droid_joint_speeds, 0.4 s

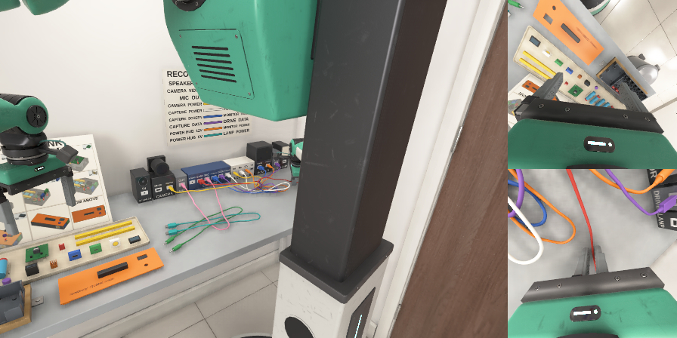R joints -8 0 38 90 1 -61 94, 379 -554 18, 28 -30 -91, 70 -59 41, 12. L joints 19 68 -52 125 53 -78 76, 368 342 212, 0 0 -100, -41 91 0, 110. Torso joints 841. Base. Camera -291 397 548, 64 -66 -39, -70 -71 5

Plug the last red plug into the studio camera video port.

[0.01, 0.01, 0.00, 0.00, 0.00, -0.02, 0.00, 1.00, 0.00, 0.00, 0.00, 0.00, 0.00, 0.00, 0.00, 0.00, 0.000, 0.000, 0.000, 0.000]
